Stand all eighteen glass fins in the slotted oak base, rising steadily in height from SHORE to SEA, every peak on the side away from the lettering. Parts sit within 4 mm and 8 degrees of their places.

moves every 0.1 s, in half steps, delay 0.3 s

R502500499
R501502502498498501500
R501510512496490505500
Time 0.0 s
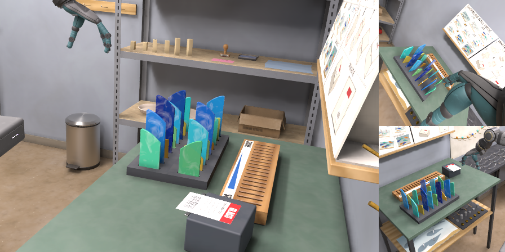C520 R437546511500600500600500493081t513490603i518589604m503590605e336514524

R498522528491476511500
R496538550484456519500
R491554570477436526500
R486566587473416534500
R475576599469398539500
R463580610472380543500
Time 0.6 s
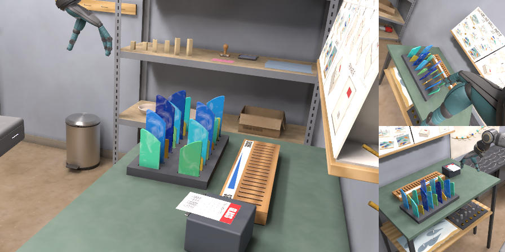C520 R437548514496600496600504502081t513490603i518589604m503590605e337514524

R451582617477364544500
R442578618483352544500
R432572618491344543500e552510504
R423564612501340543500
R417554604513340542500
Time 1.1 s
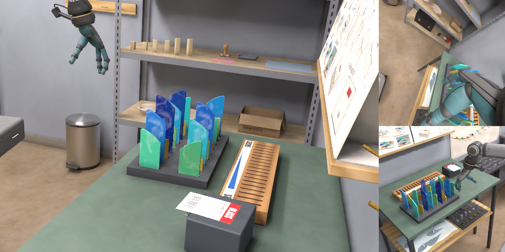C520 R429566536485591462561539569081t513490603i518589604m503590605e345515526

R414542599523342542500
R415532588530354542500e547514503
R417522577535366539500e543514501
R422512563537382538500
R431506552536400533500
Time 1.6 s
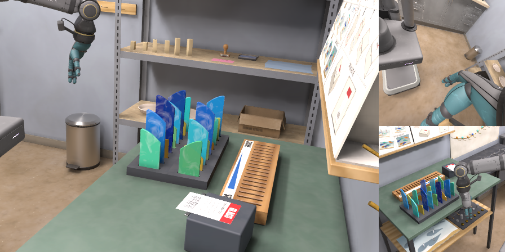C520 R415579558507589456457543580081t513490603i518589604m503590605e356517527

R444502538533420528500
R457498526525442521500
R472498515518462514500
R486498508
hold
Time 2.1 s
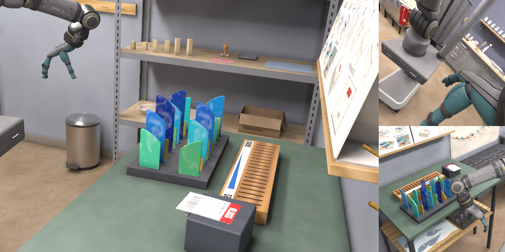C520 R396583575506599492401507508081t513490603i518589604m503590605e363520528

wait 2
R500498497500500500500
hold
R500492497e505494497
R502476499e505480497
R502458499e503464498
R500444497e500452500
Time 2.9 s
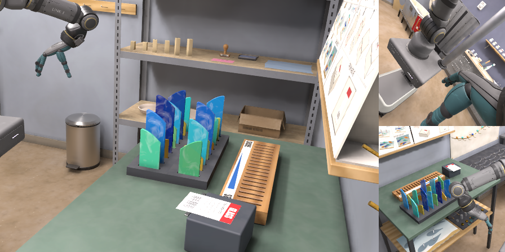C520 R392583578500600500400500491081t513490603i518589604m503590605e364520528

R500440497e498448501
R500444497e498448501
R502458499e503452500
R502476499e506466501
hold
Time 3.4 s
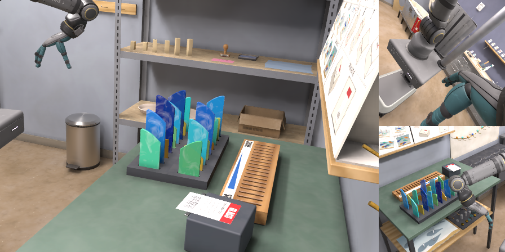C520 R392575578500600500400500491081t513490603i518589604m503590605e364513528

R500498497
hold
hold
hold
B502499499
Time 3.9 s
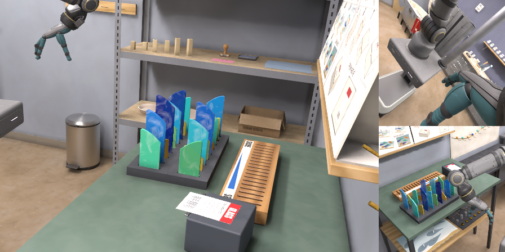C520 R392568578500600500400500491081t513490603i518589604m503590605e365506528

B509497497
B520494493
B531490489
B540487486
B548484483
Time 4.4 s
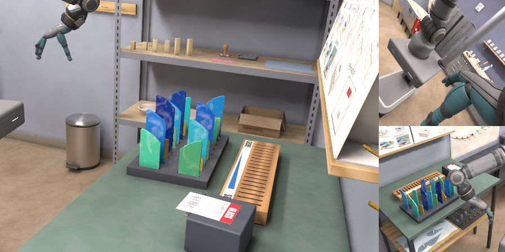C520 R394568576501600500400501492081t513490603i518589604m503590605e366506527

B555482480
B560480478
B563479477
B565478477
B565478477
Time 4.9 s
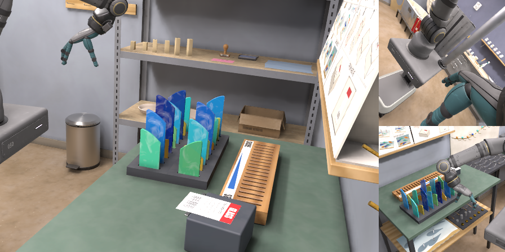C520 R421568562500600500400500498081t513490603i518589604m503590605e388506516

B562479478
B558481479
B553483481
B546485483
B537488487
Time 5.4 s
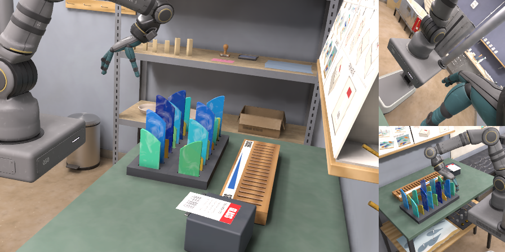C520 R454568541500600500400500506081t513490603i518589604m503590605e419506496

B527491490
B517495494
hold
hold
hold
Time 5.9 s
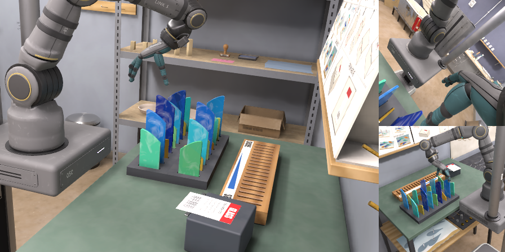C520 R476568524500600500401500511081t513490603i518589604m503590605e439506481

hold
hold
R509504496t500503501i500497501m500497500
R518510494t500505501i500495501m500495500
R536520489m500495500
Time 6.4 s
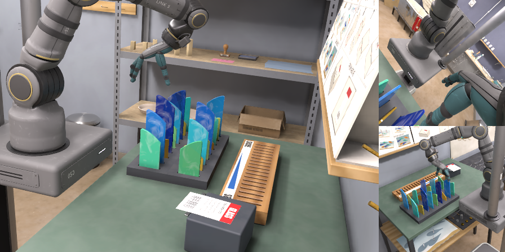C520 R477568523500600500401500512081t513490603i518589604m503590605e440506480

R548526485t500503500i500497500m500499500
R553530484500498500500t500509501i500495501m500497500
R547526486t500501500i500499500
R533520491m500498500
R518512494
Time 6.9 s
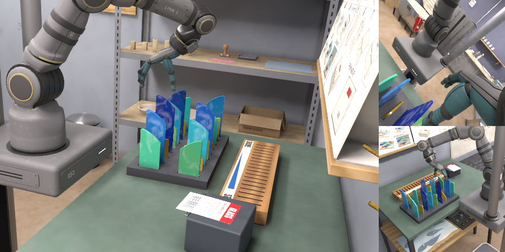C520 R484572522500600500401500512076t513495604i518583605m503585605e445509479

hold
R500502497
hold
hold
hold
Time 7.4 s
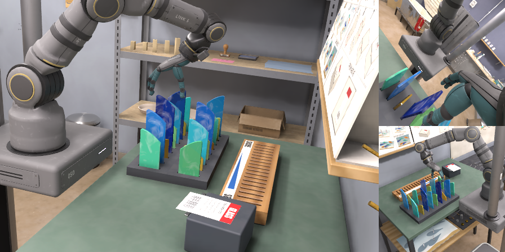C520 R489576521500600500401500511074t513496604i518582605m503583605e452513479

hold
hold
R500498497
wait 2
R500506497
R499516498
R498534497
R499546498501500502500
R500546497
R500540497t500503500i500497500m500497500
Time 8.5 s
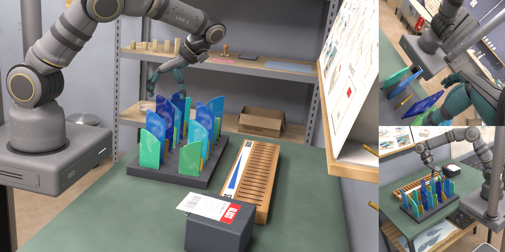C520 R489577520500600500401500511074t513496604i518582605m503583605e452513479

R499526498t500505500i500495500m500495500
R499514498t500505500m500495500
Ri500499500m500499500
Rt500508500i500495500m500497500
Rt500503500i500498500m500499500
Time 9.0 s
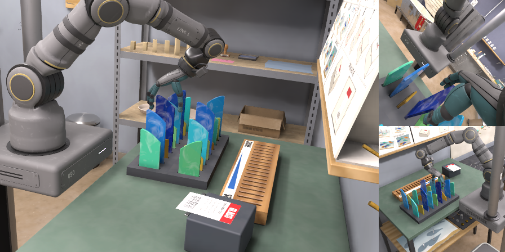C520 R489586520499600500401499511067t513500605i518579605m504579605e455515478

Rt500507500i500495500m500496500
Rt500503500m500496500
Rt500504500i500492500m500491500
Rt500504500i500495500m500489500
Rt500499500i500496500m500501500
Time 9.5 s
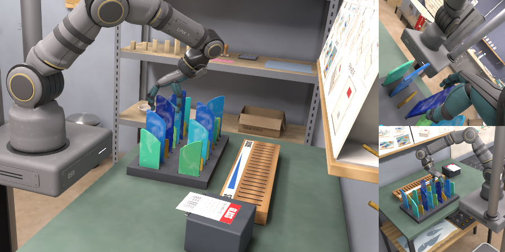C520 R489587520500600500401500511055t513507605i518574605m504576605e455515478

Rt500501500i500499500m500499500
Rt500508500i500496500m500497500
Rt500514499i500492499m500493499
Rt500517498i500490498m500492498
Rt500515498
Rt500515498i500495499m501487498
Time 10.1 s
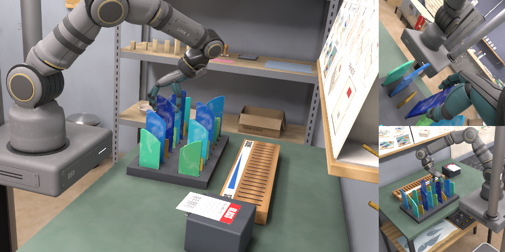C520 R489586520500600500401500511048t513509605i518566605m503573606e455515478

Ri500497500m501486498
Rm501485498
hold
hold
R500490497
R500480497
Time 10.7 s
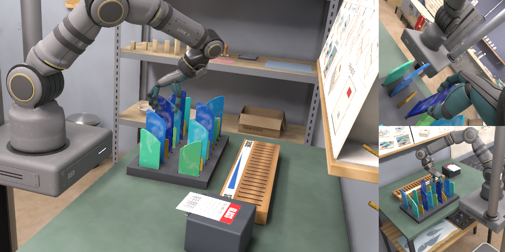C520 R489586520500600500401500511041t514512604i517556604m503574605e455515478

R500470500
R500464497500502500500
R505460494500510500500t498515498i500499500m500486498
R510462490500520500500
R517464486500534500500
R522468479500544500500
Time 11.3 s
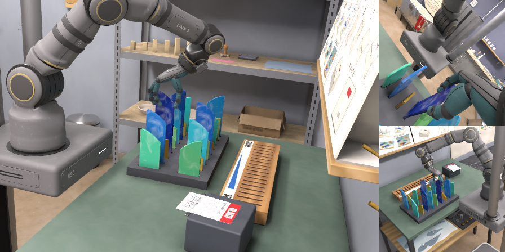C520 R489582520500600500401500511041t514511605i517555604m503574605e453514478

R525468473500552500500
R524468468500554500500
R523464464500554500500
R521462458500554500500
R522460452500554500500
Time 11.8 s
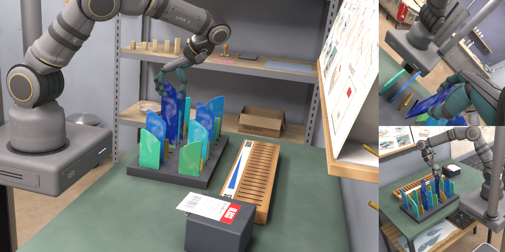C520 R492575518500600500405500532040t513512605i517554604m503574606e450512476

R523458449500556500500
R522456445501556502500
R524456444501554502500
R525460443500554500500
R526464444500554500500
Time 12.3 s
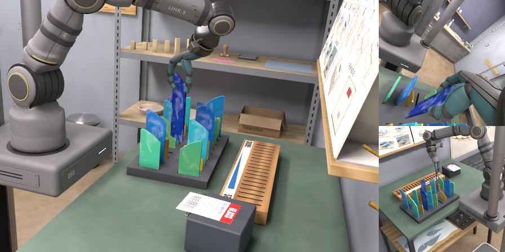C520 R498567508500600500430500572040t513512605i517554604m503574606e444509473

R528468446500556500500
R530472446500556500500
R531476448500554500500
R533482449500554500500
R534486451502554499500
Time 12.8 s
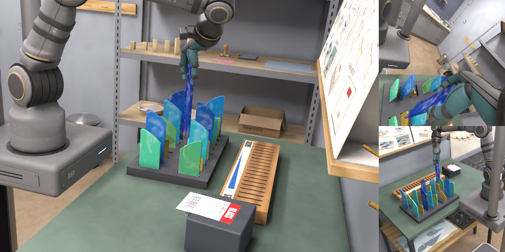C520 R503559498500600500462499592040t513512605i517554604m503574606e438506471

R535492453502556499500
R536498454500554500500
R536504457500554500500
R537508459500554500500
R536512457499556498500
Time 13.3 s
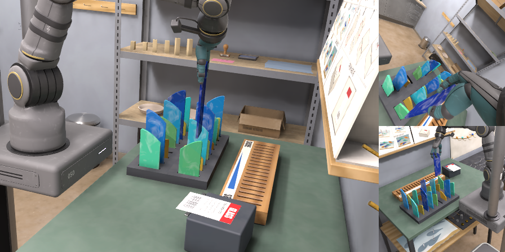C520 R512554486500600501508499600040t513512605i517554604m503574606e436505470

R536516457499556498500
R537520459500556497500
R537522459502554499500
R535524460500554500500
R535524460500554500500
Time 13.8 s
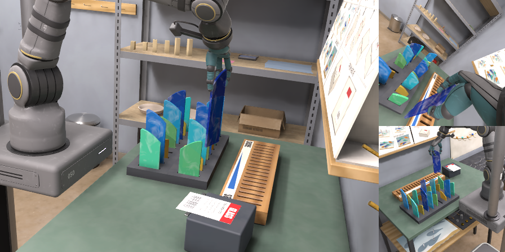C520 R520557476500600501548499587040t513512605i517554604m503574606e434505469

R535526460499556498500
R534526458499556498500
R536528457499556498500t498515498m502486498
R536528457499554498500
R537528459499554498500
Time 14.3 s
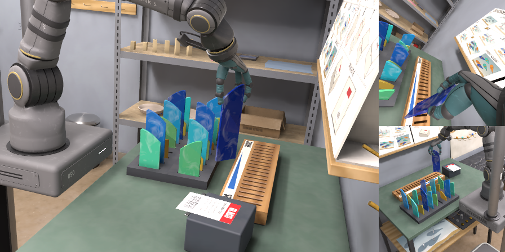C520 R527562469500600502578499563040t513512605i517554604m503574606e434505470

R535528460499554498500
R534528461499554498500
R532528465500548500500
R528526470498542501500
R521524478498532501500
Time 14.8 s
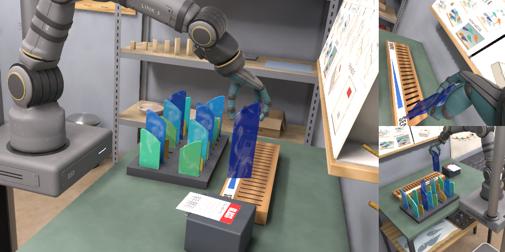C520 R535568459501600501597499525040t512512605i517554604m504574606e437506470

R514520482497522500500
R507516490499512498500t501515498m500486498
R504512495499506498500
hold
hold
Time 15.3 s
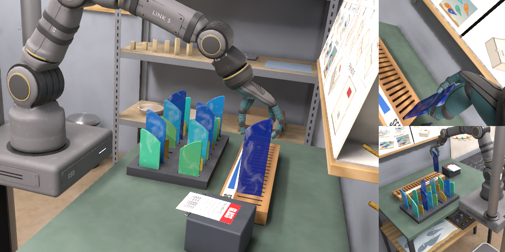C520 R542575452501600500600499491040t512512605i517554604m504574606e442508471

hold
hold
R499502498
R500504497
R500508497501502502500
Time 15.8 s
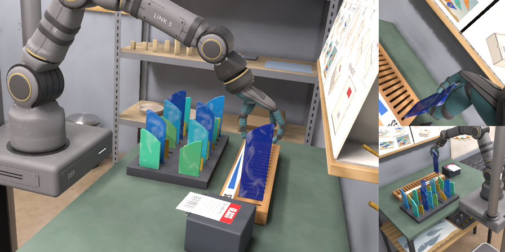C520 R543577452502600499599498488040t513512605i517554604m504574606e443508472

R499508496
R498508497
R498508497500502500500
R499508498
R499510498
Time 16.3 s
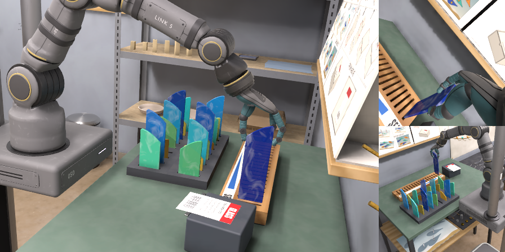C520 R543578452501600500599499488040t513512605i517554604m504574606e443509471

R500510500
R500512500
R500512500t501515498m499486498
R500512500
R500510500
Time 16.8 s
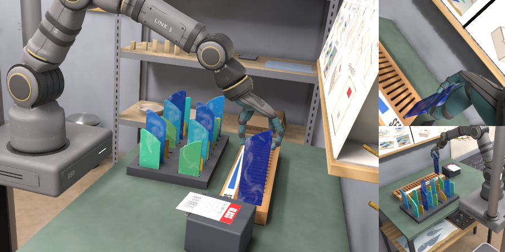C520 R542581451501600500599499487040t513512605i517554604m504574606e444509471

R500512500
R500512500
R499512498
R499510498
hold
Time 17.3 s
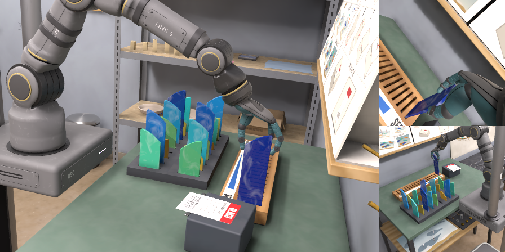C520 R542584452501600500599499487040t513512605i517554604m503574606e445509471

hold
hold
R502498499
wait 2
R499500498
R500498500
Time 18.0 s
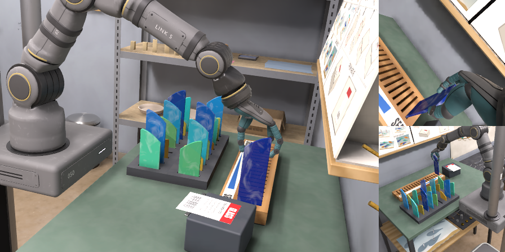C520 R542585452501600500599499487040t513512605i517554604m503574606e445510471

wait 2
Rt499514498m501485498
hold
R500500497t499507499m501493499
Rt501500500m499500500
Rt500499500i500501500m500501500
Rt500499500i500502500m500502500
Rt500498500i500503500m500502500
Rt500498500i500504500m500503500
Rt500492500i500515502m500508500
Rt499491500i500520502m501509500
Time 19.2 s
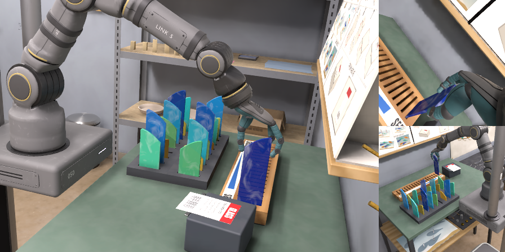C520 R542584452501600500599499487044t513509605i517555604m503576606e445510471

Rm501505500
Ri500509500m501500500
R500496500t500495499i500508499m500502499
R502492499t500496500m500501500
R505482506m500499500
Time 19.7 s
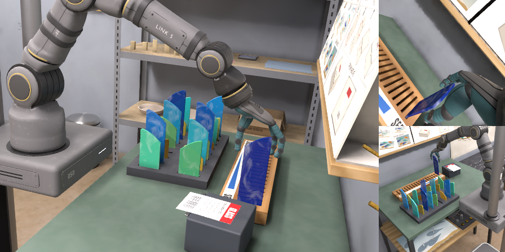C520 R542585452501600500599499487068t513500605i518576606m503585606e445510471

R502472520i500501500m500497500
R499468547
R492472575
R482480599498500501500
R471490614
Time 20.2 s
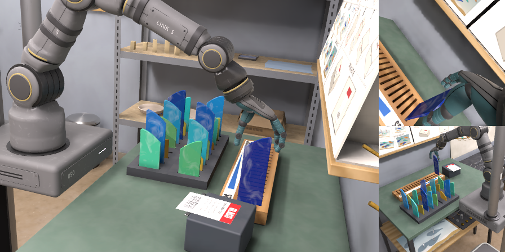C520 R543581454501600500599499487075t512496605i518583605m503584606e445509472

R460496620497500502500
R453500620495500503500
R450500619492500503500
R452502618492502503500
R452502618492502503500
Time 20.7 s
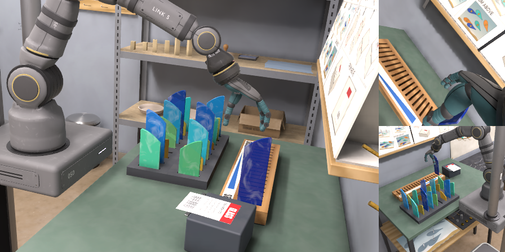C520 R537578477500600498599499487074t513496605i518582605m503583605e438505481

R452500618491500504500
R449500618491500504500
R446498617492500503500
R442498615492500503500
R438496613492500503500
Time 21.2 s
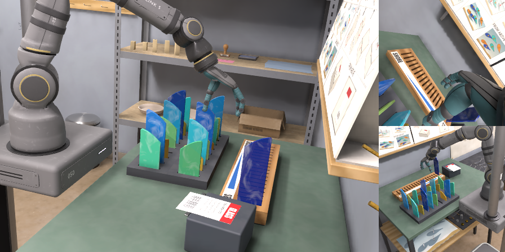C520 R527579500498600492599501486074t513496605i518582605m503583605e430502488

R434496611494498505500
R433494609495498503500
R433494605497498502500
R434492599497498502500
R440494588498498501500
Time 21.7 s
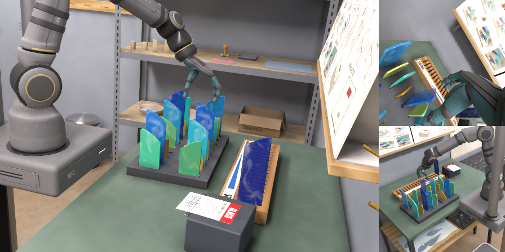C520 R513578526496599486599502487074t513496605i518582605m503583605e428502492

R450496571
R463498551500498500500
R478502531
R489504515
hold
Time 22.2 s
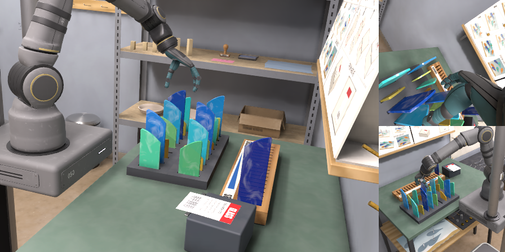C520 R498577548496599483599502488074t513496605i518582605m503583605e427503498

R499500498
hold
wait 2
R502506496
R502516496
R503534498
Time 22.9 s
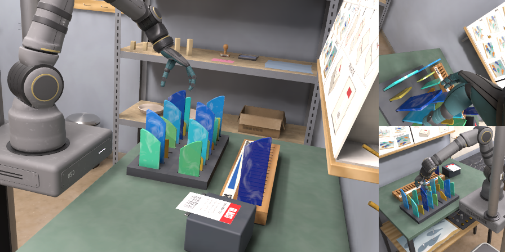C520 R495577552496598483599502489074t513496605i518582605m503583605e428504499

R502546499
R500548497
R500540497t500502500i500497500m500498500
R500526497t500504500i500495500m500495500
R500514497i500495500
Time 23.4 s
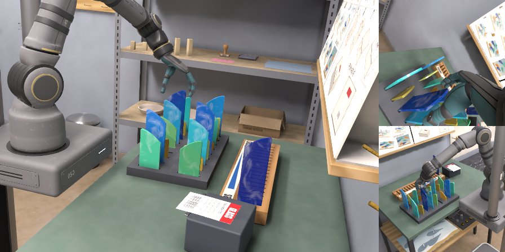C520 R496584552496598483599502489074t513496605i518582605m503583605e429505501

R500506497t500503500m500496500
Rt500501500m500499500
Rt500506501i500495501m500498500
Rt500503500i500497500m500496500
Rt500508500i500492500m500491500
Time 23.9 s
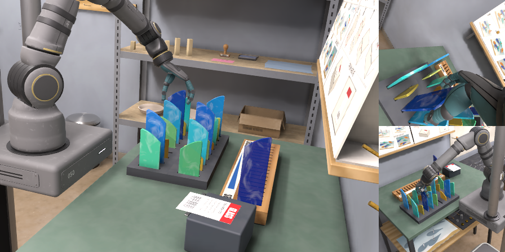C520 R496588551496598483599502489065t513500605i518577605m504578605e431505502

Rt500507499i500490500m500488500
Rt500508500i500496500m500495500
Rt500496500i500496500m500501500
Rt500504500m500497499
Rt500510499i500494499m500494499
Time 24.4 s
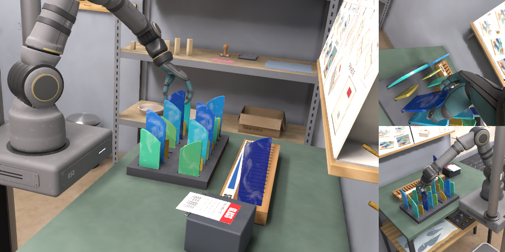C520 R496589551496598483599502489050t513507605i517567606m503571606e431506502

Rt501517498i500491498m500493498
Rm500492499
Rt500515498i500493499m500488498
Rt499514498m501485498
Rt499514498i500496500
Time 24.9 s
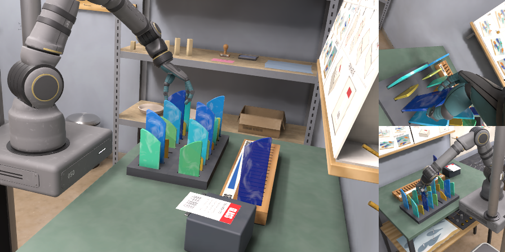C520 R496589551496598483599502489044t514510605i517559604m503573605e431506502

hold
hold
R500490497
R500480497
R500470497
R502464496
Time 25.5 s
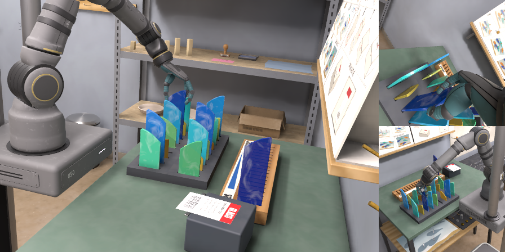C520 R496589551496598483599502489040t514511604i517553604m503573606e431506502

R510454490
R523446481501502502500
R549442465500504500500
R571444451500504500500
R594450442500504500500
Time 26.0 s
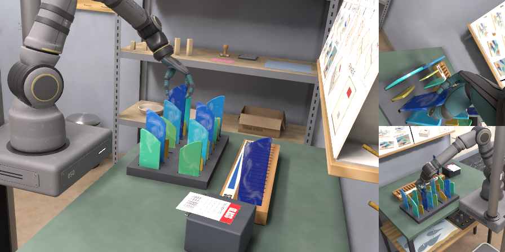C520 R496583551496598483599502489040t514511604i517552604m503573606e429505500

R605458437500504500500
R611470432
R609482429
R601494418
R590502406500502497500
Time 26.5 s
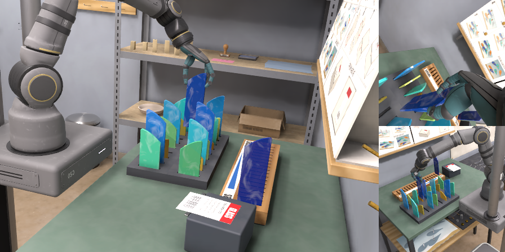C520 R512571542495598483599503486040t514511604i517552604m503573606e432505498

R574508390
R557512380
R538514374
R523514370499498498500
R514512369t498514498
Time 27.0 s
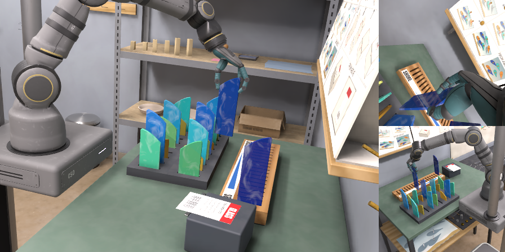C520 R534570524495598483599503485040t514511604i517552604m503573606e442508496

R508512367
R506514368
R506514368
R509514368502498499500
R509514373
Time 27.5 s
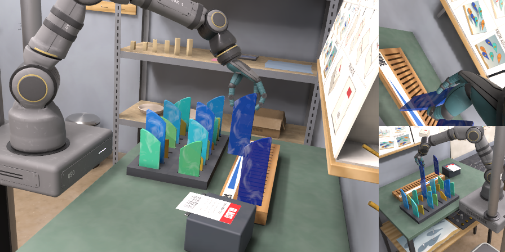C520 R541573496496598483599502485040t514511604i517552604m503573606e442507488

R509512385499498498500
R507510404
R504510430
R502508452
R502506472
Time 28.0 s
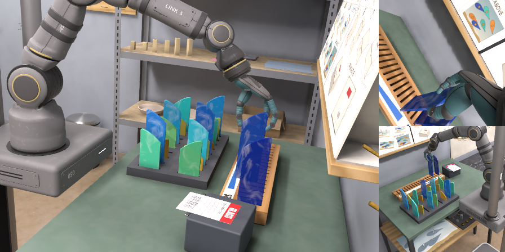C520 R543577470496599484599502486040t513511604i517552604m503573606e443507480

R501504484
hold
hold
hold
R499500498500498500500
